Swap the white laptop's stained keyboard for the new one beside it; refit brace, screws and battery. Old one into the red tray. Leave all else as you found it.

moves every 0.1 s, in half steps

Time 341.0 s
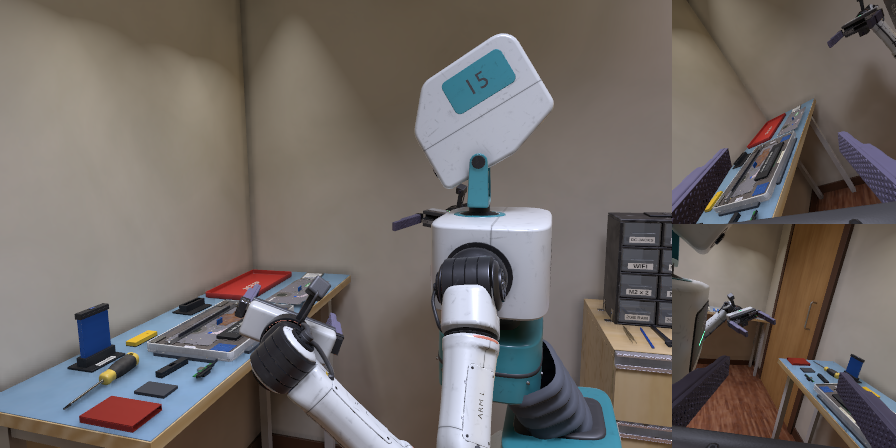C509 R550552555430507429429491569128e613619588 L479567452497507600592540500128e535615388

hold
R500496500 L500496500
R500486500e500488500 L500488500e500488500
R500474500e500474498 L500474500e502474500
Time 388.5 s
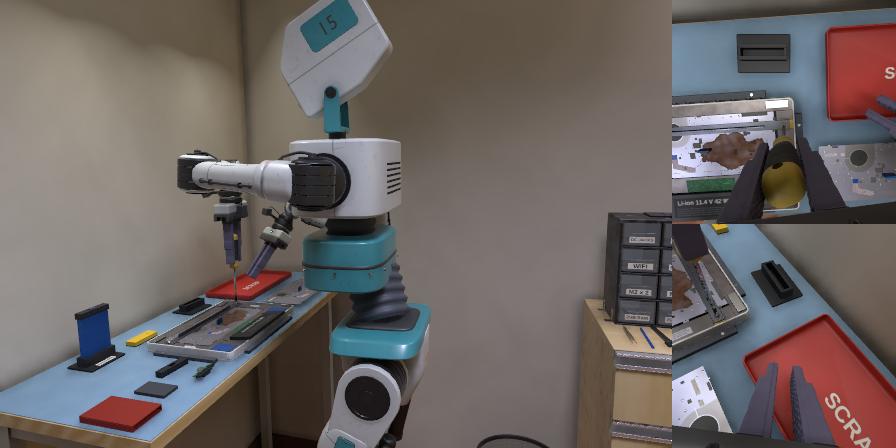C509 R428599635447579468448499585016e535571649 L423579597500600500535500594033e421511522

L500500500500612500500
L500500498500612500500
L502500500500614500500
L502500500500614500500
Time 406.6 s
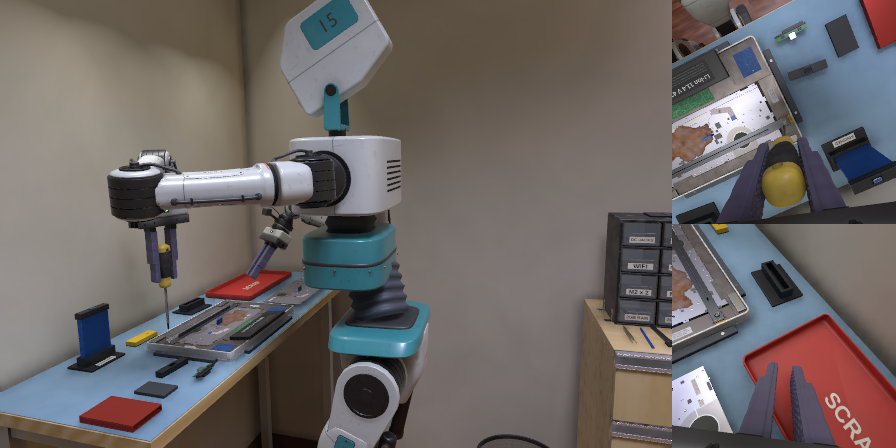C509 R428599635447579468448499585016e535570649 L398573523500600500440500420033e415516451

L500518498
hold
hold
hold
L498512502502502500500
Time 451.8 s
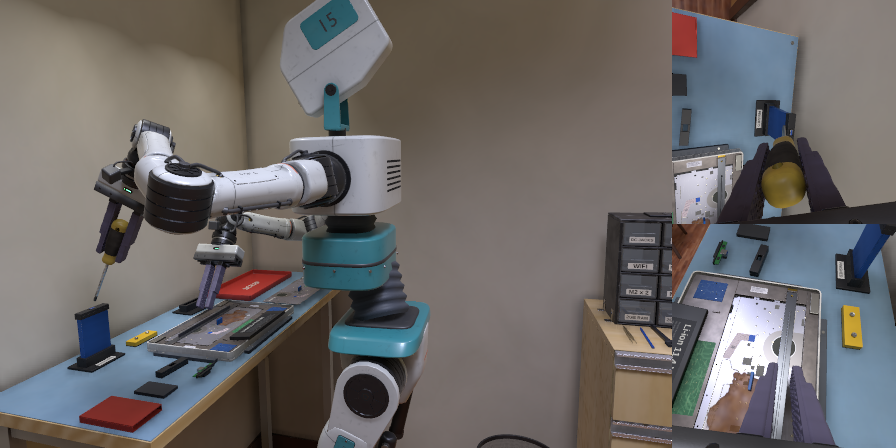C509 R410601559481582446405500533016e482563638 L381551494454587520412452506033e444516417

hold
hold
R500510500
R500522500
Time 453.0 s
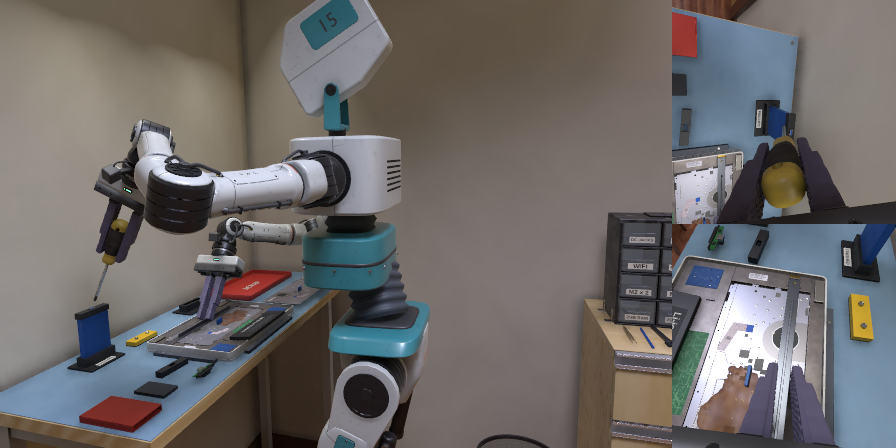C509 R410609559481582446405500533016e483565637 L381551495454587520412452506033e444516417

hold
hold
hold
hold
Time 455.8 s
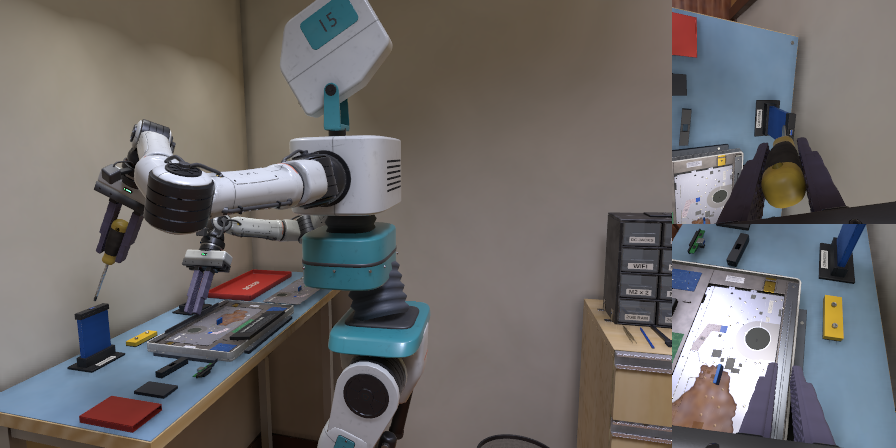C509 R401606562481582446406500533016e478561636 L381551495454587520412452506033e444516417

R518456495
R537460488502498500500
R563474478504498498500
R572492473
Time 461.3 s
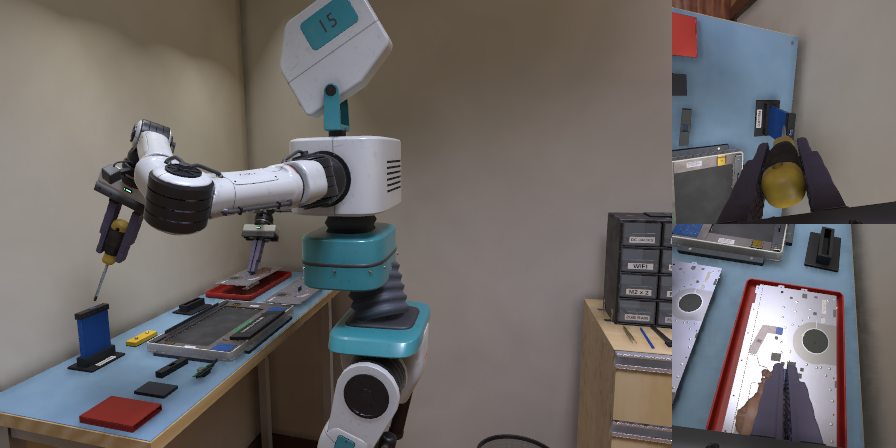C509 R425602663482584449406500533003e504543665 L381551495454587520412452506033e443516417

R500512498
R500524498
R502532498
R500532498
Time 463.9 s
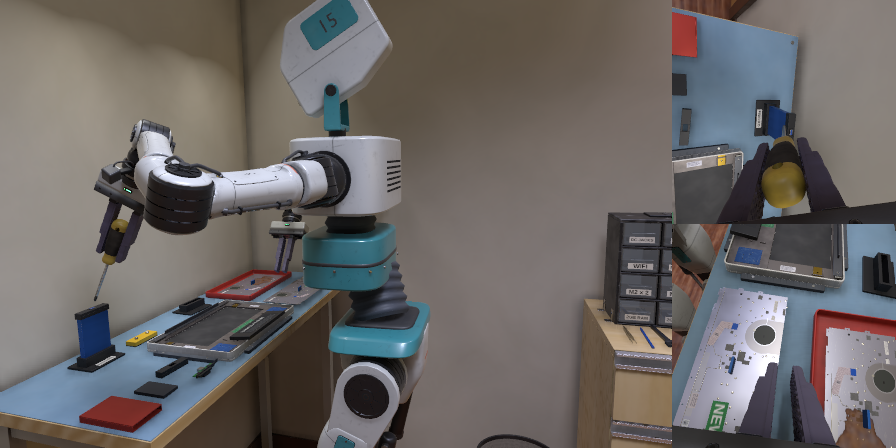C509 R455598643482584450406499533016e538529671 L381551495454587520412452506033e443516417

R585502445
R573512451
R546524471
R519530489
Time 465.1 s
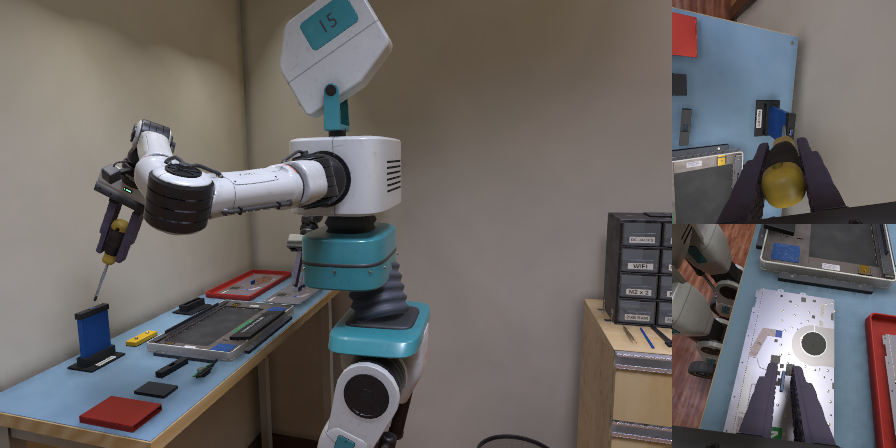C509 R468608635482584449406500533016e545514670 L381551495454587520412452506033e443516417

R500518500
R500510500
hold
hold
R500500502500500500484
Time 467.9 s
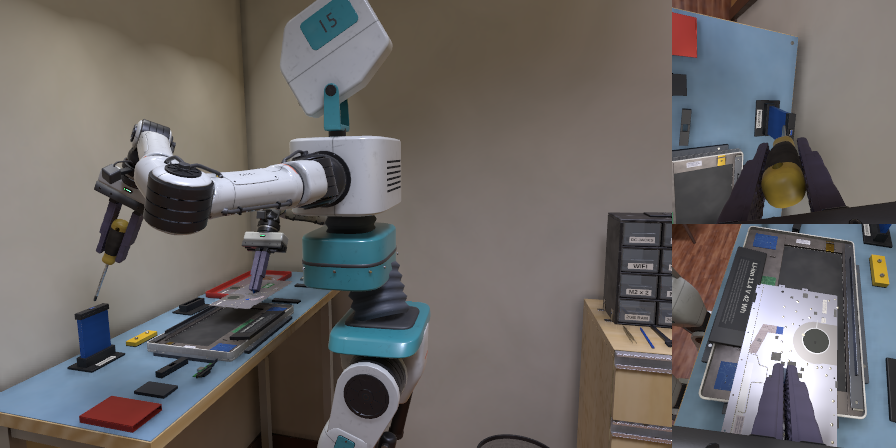C509 R438598585482584448406500533003e511556660 L381551495454587520412452506033e443516417

R446498411500500502500
R446498411
R447498413
R451502419
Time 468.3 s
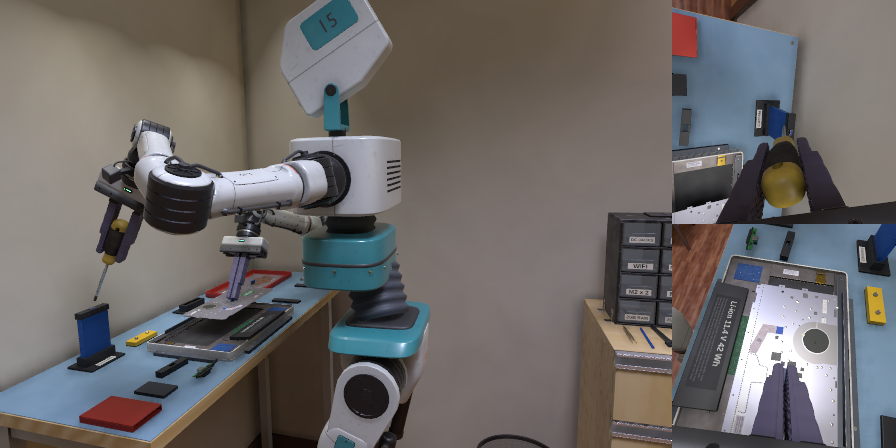C509 R426598566482584449406500533003e492563647 L381551495454587520412452506033e443516417

R462516438
R476530461
R489534483
R498530494
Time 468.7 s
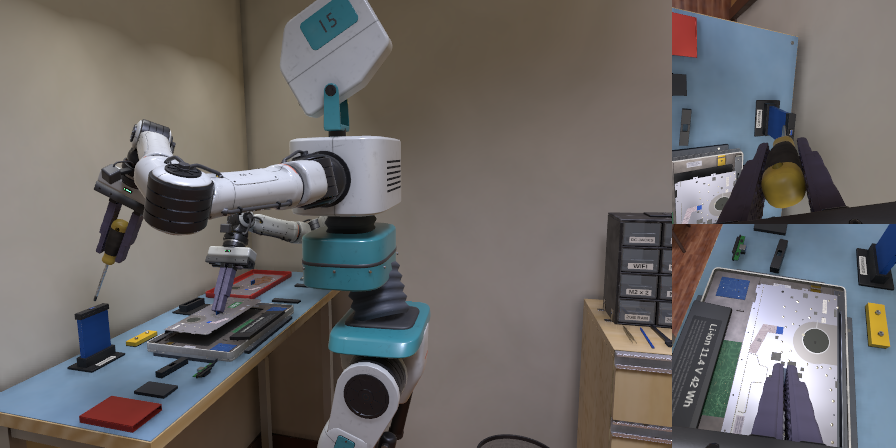C509 R420604556482584449406500533003e486566639 L381551495454587520412452506033e443516417

R500518500
hold
hold
hold
R500504502500498500500
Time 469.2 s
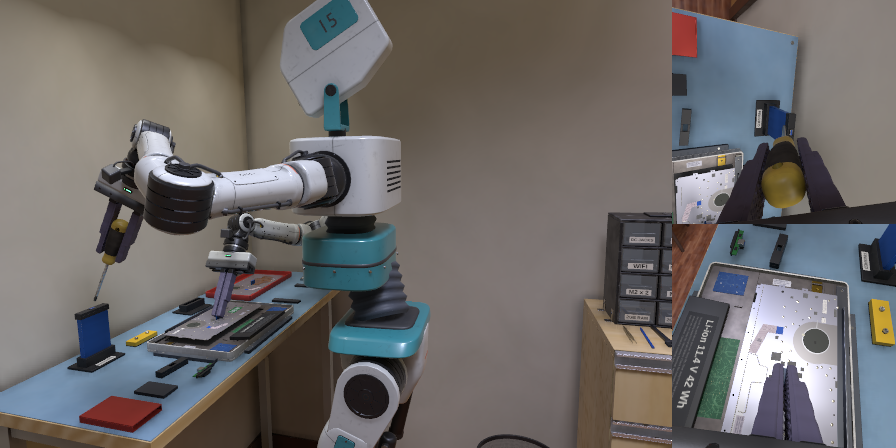C509 R419606556482584448406500533003e487567639 L381551495454587520412452506033e443516417

R502512502
R502514500
R500510500
R500508500
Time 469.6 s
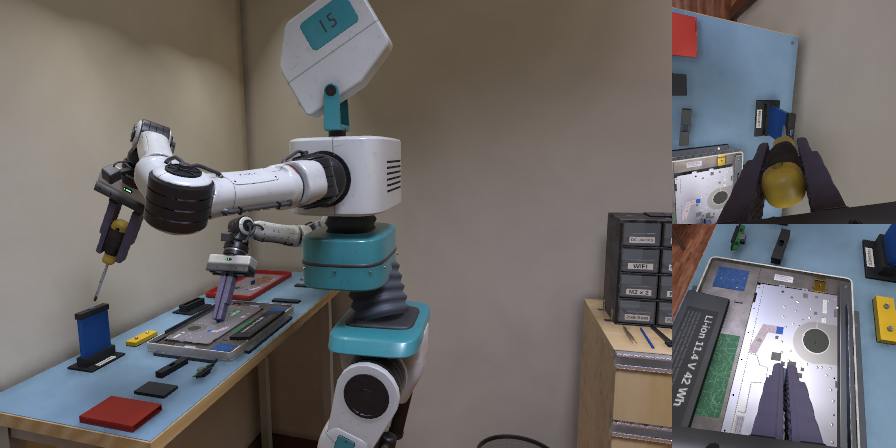C509 R420609556482584448405500532003e487567638 L381551495454587520412452506033e443516417

R500508500
hold
hold
R500500500500500500513
hold
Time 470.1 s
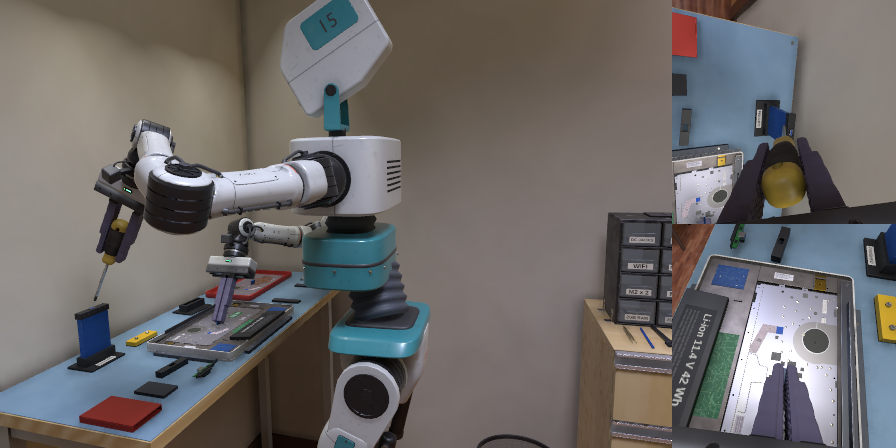C509 R420610556482584448405500532003e488568638 L381551495454587520412452506033e443516417

hold
hold
R500498500
R500488500
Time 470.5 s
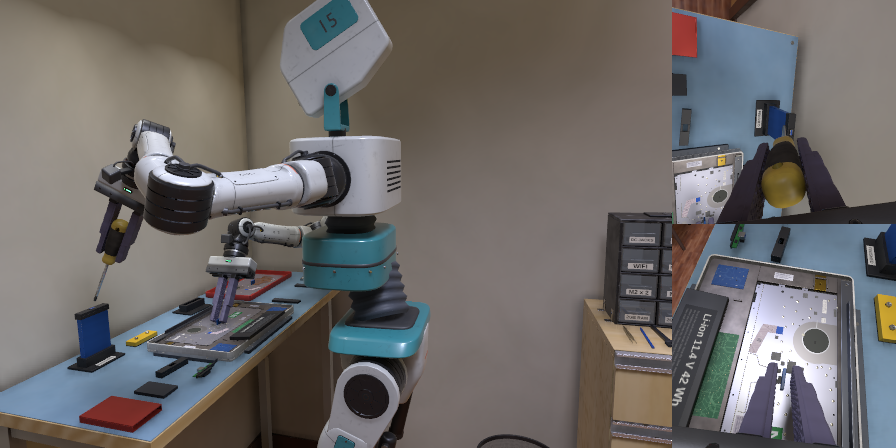C509 R420610556482584448405500532016e487568638 L381551495454587520412452506033e443516417

R498472502
R490458505e484490497
R478452507
R453456515498500500500
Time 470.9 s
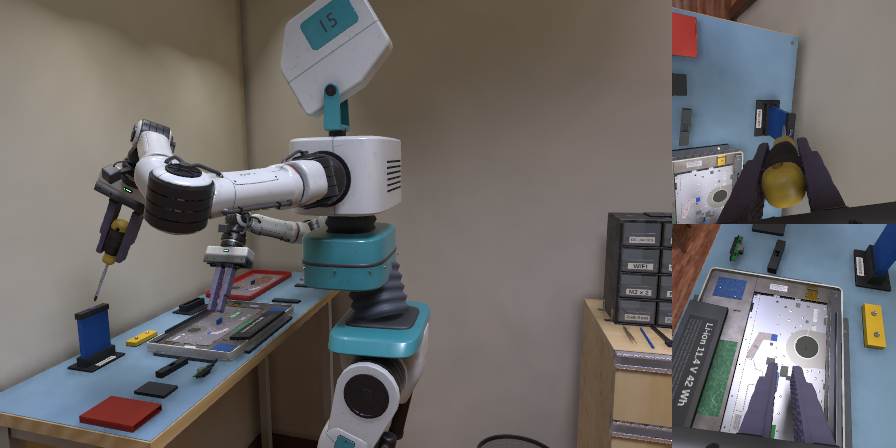C509 R417601557482584448405500532016e484565638 L381551495454587520412452506033e443516417

R431466524496500500500
R429482522496500500500
R439498520
R463512512498502502500
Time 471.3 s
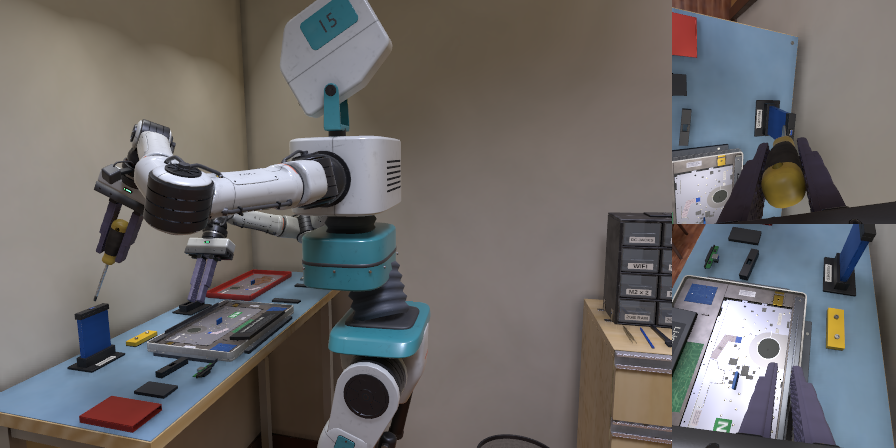C509 R403597561482582446405501532016e476560636 L381551495454587520412452506033e443516417

R486520505
R498516500
R500506500
hold
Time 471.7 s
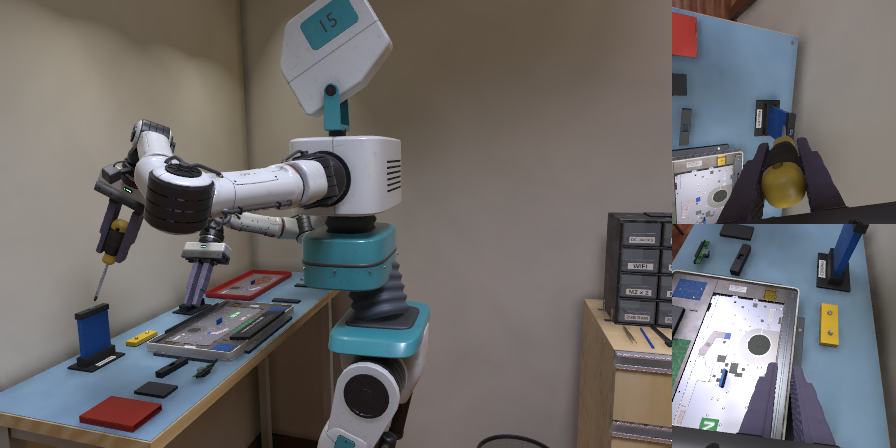C509 R401600562481582446406500533016e477561635 L381551495454587520412452506033e443516417

hold
R500510502
R502520502
R502526500
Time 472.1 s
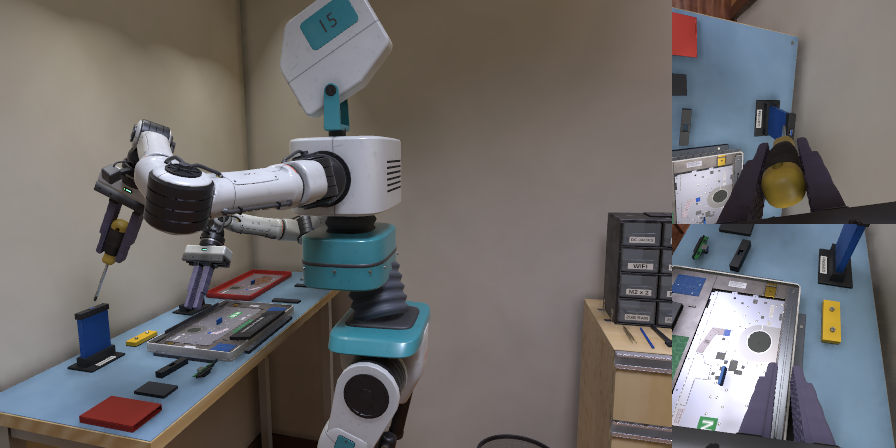C509 R401603562481582446406500533016e477562635 L381551495454587520412452506033e443516417

R500526500500502500500
R500522500
R500518500
R500510500
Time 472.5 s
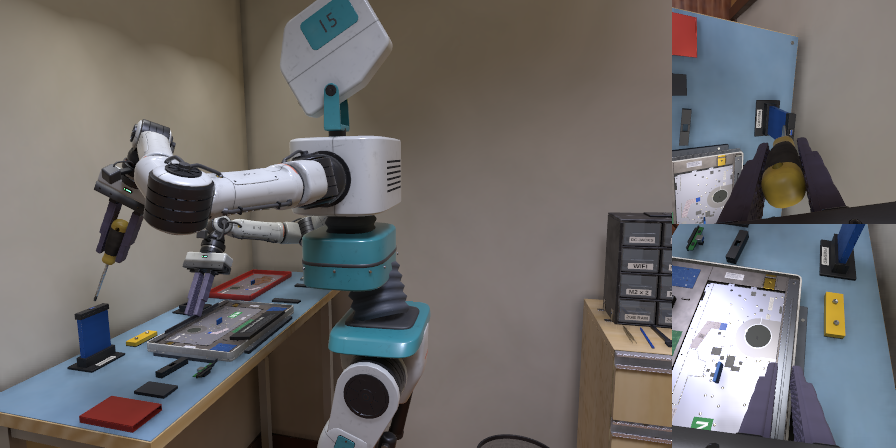C509 R401607562481582446406500534016e479563635 L381551495454587520412452506033e443516417

hold
hold
R500500500500500500484
hold
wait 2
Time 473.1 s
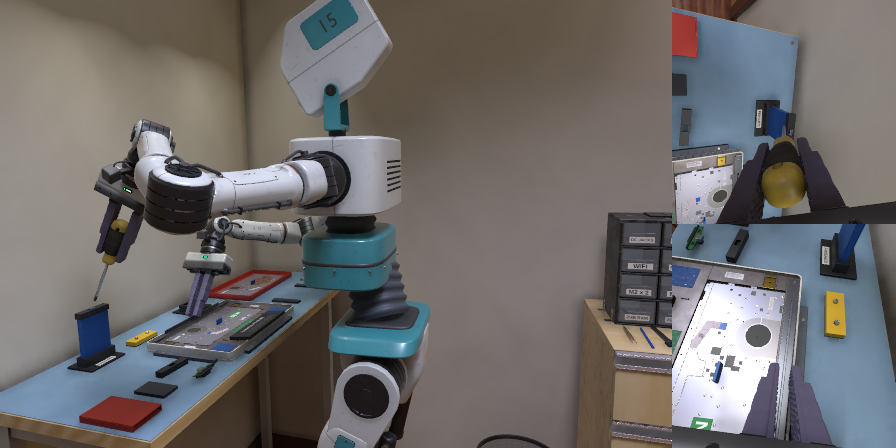C509 R401608562481582446406500534003e479563634 L381551495454587520412452506033e443516417

hold
hold
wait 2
R504486500
R510476497
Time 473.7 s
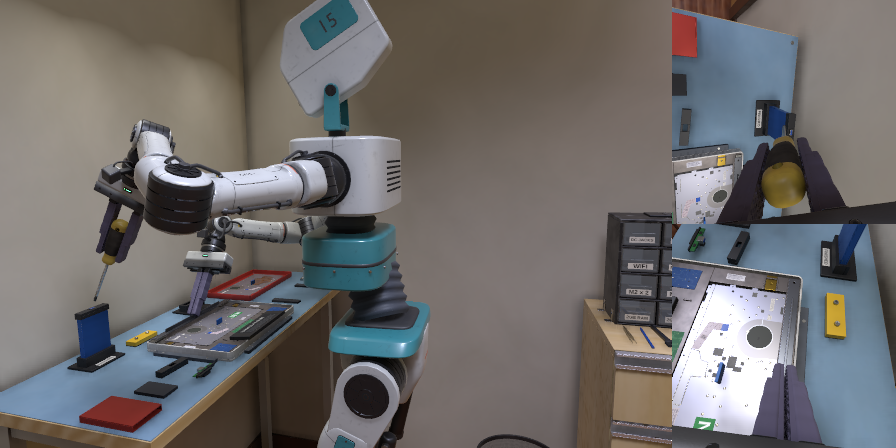C509 R402606562481582446406500534002e479563635 L381551495454587520412452506033e443516417

R527480490
R545494483500498500500
R539506486
R524512493
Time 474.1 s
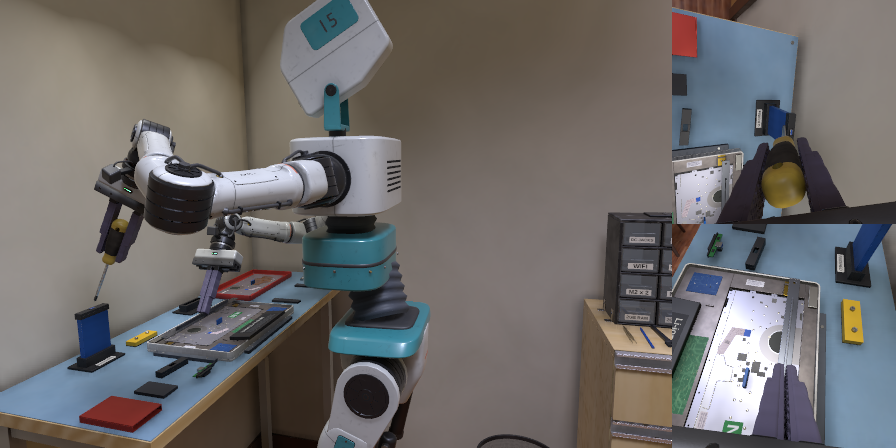C509 R409605559481582446406500533002e482564637 L381551495454587520412452506033e443516417

R510512497
hold
hold
hold
R500502500
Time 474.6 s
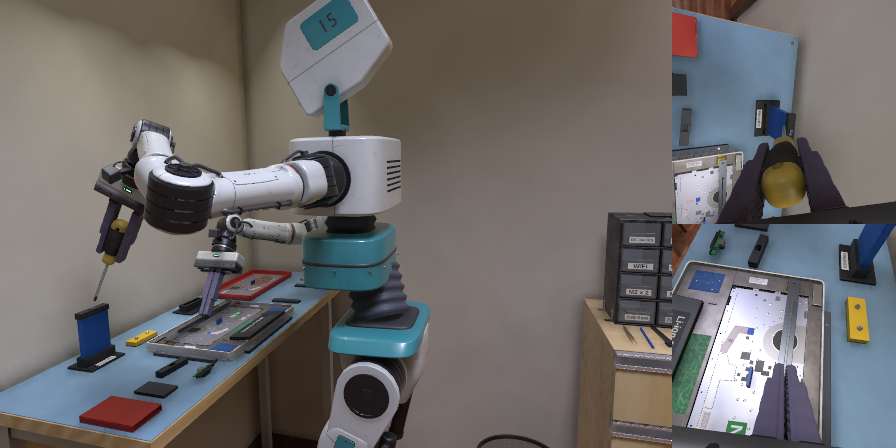C509 R410606559481582446406500533002e483565637 L381551495454587520412452506033e443516417

R502508500
R502510500
R500508500
R500508500
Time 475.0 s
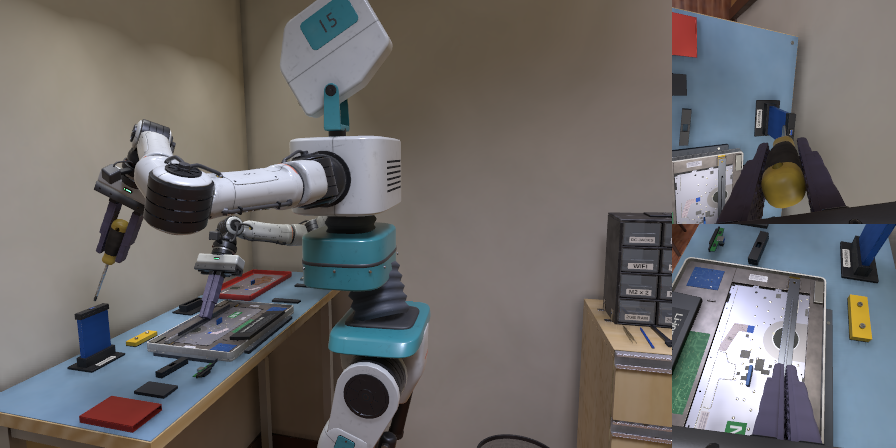C509 R410608559481582446406500533002e484566637 L381551495454587520412452506033e443516417

R500508500
Re504506494
hold
hold
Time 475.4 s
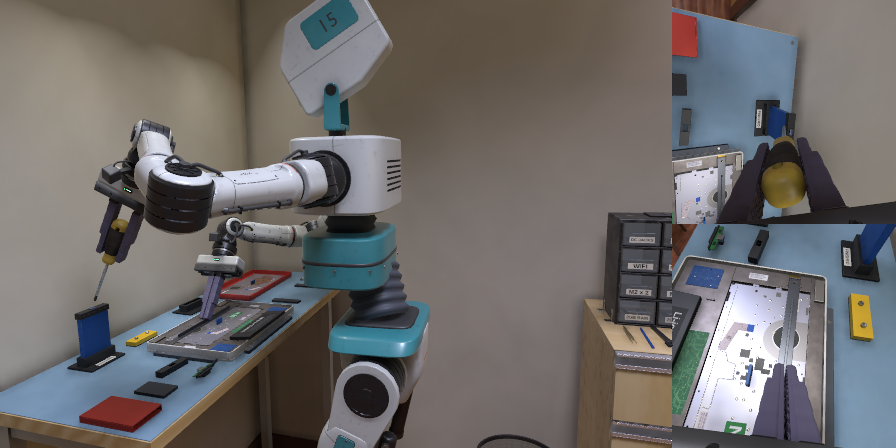C509 R410609559481582446405500533002e484567636 L381551495454587520412452506033e444516417

hold
R500502500500500500514
hold
hold
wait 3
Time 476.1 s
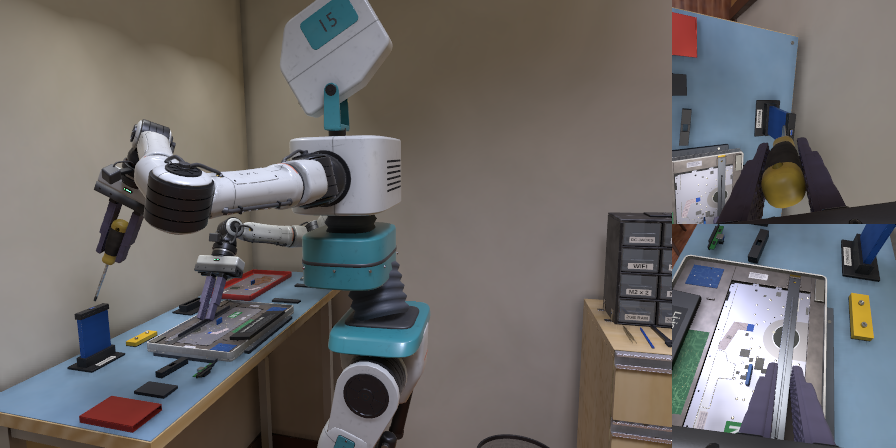C509 R410609559481582446405500533016e484567636 L381551495454587520412452506033e444516417

R500492500
R500478500
R492464497500504500500
R477458487502510498500
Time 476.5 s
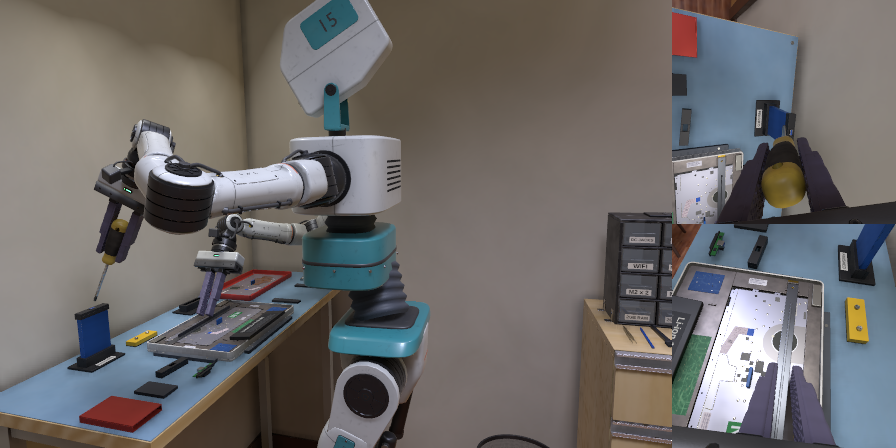C509 R410606559481582446406500533016e483565637 L381551495454587520412452506033e444516417

R458466473502518498500
R433482458504528498500
R419496451504536498500
R415498449504540498500
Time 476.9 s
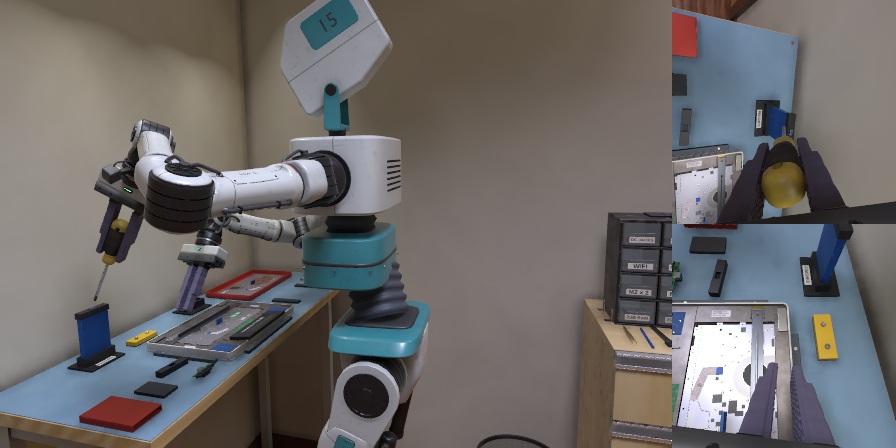C509 R396600551472584453414501552016e472562626 L381551495454587520412452506033e443516417

R415498449506540498500
R415498449506540498500
R421504453504536498500
R433516460504530500500
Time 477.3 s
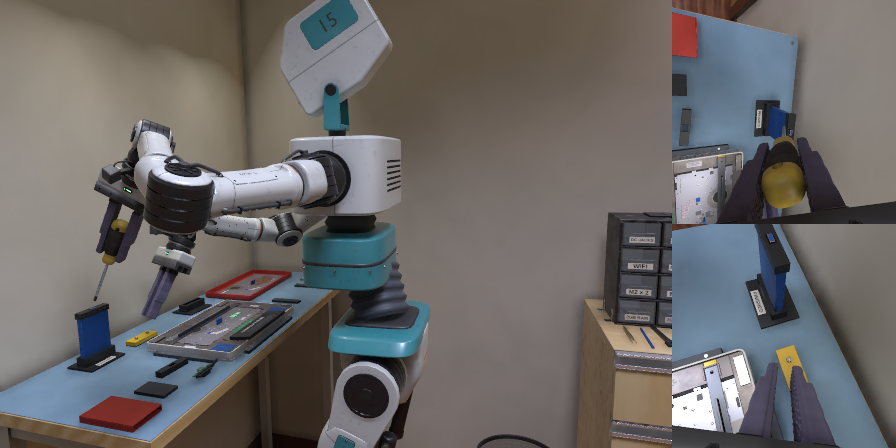C509 R378600540463586465433501574016e461556608 L381551494454587520412452506033e443516417

R454526473502522500500
R477528487500512500500
R492522497500504502500
hold
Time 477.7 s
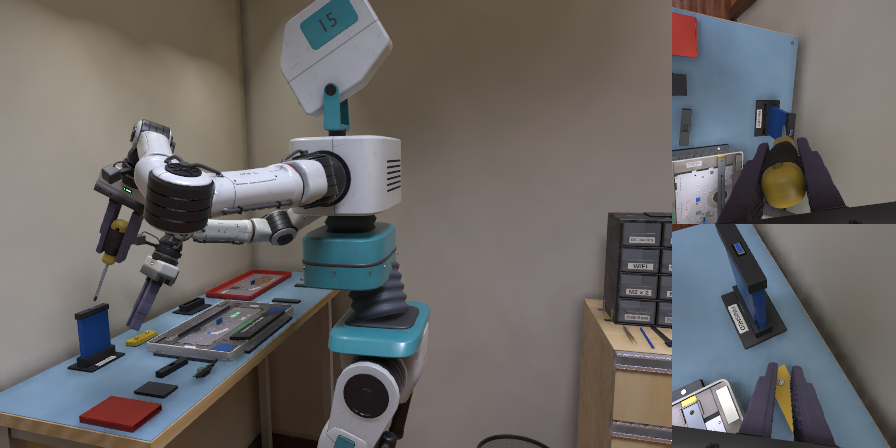C509 R371605536460587470441500581016e458554600 L381551495454587520412452506033e444516417

R500504500
hold
hold
R500510500
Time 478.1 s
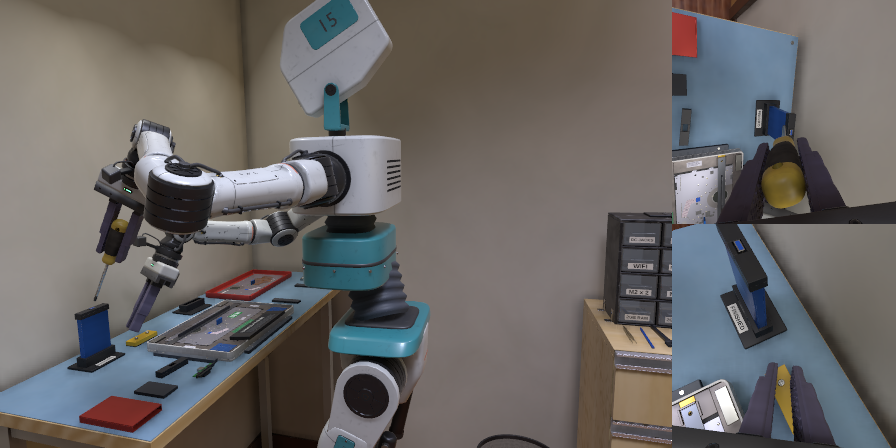C509 R371606536459586470441500581016e459555600 L381551495454587520412452506033e444516417

R500520500
R500524500
R500518500
R500510498
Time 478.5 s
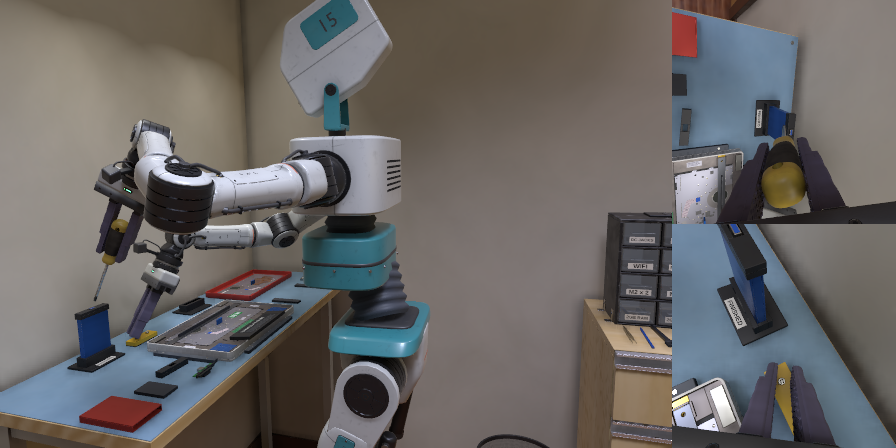C509 R371610536459586470441500581016e459556599 L381551495454587520412452506033e444516417

hold
hold
R500500502500500500484
hold
